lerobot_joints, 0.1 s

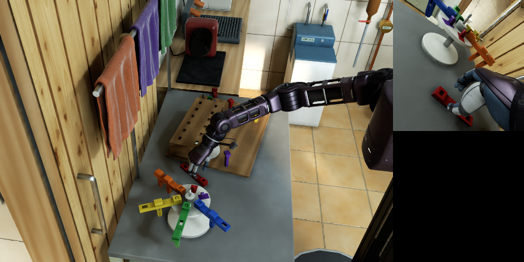R joints 63 20 -75 53 78 -43 -26, 633 -58 51, 5 -5 -100, 64 77 0, 35, tips 13 16 105, 20 63 105, 5 64 106, -8 34 55, -18 33 49. Torso joints 750. Base. Camera 513 935 1093, 10 -76 -65, -99 -15 2
{"j1.pos": 63.2, "j2.pos": 20.1, "j3.pos": -75.2, "j4.pos": 52.8, "j5.pos": 78.4, "j6.pos": -43.0, "j7.pos": -25.8, "grip.pos": 44, "thumb_x.pos": 12.7, "thumb_y.pos": 15.5, "thumb_z.pos": 104.5, "index_x.pos": 19.8, "index_y.pos": 63.2, "index_z.pos": 105.2, "middle_x.pos": 5.2, "middle_y.pos": 63.6, "middle_z.pos": 105.7, "ring_x.pos": -8.0, "ring_y.pos": 33.7, "ring_z.pos": 55.3, "little_x.pos": -18.2, "little_y.pos": 33.1, "little_z.pos": 49.5, "t1.pos": 750.1, "forward.pos": 0.0, "left.pos": 0.0, "turn_left.pos": 0.0}

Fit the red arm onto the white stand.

{"j1.pos": 62.1, "j2.pos": 17.4, "j3.pos": -72.4, "j4.pos": 45.1, "j5.pos": 84.4, "j6.pos": -44.1, "j7.pos": -33.8, "grip.pos": 43, "thumb_x.pos": 12.9, "thumb_y.pos": 15.1, "thumb_z.pos": 104.6, "index_x.pos": 19.8, "index_y.pos": 63.2, "index_z.pos": 105.2, "middle_x.pos": 4.7, "middle_y.pos": 63.4, "middle_z.pos": 105.7, "ring_x.pos": -8.0, "ring_y.pos": 33.8, "ring_z.pos": 55.4, "little_x.pos": -17.8, "little_y.pos": 33.0, "little_z.pos": 48.7, "t1.pos": 750.1, "forward.pos": 0.0, "left.pos": 0.1, "turn_left.pos": 0.0}
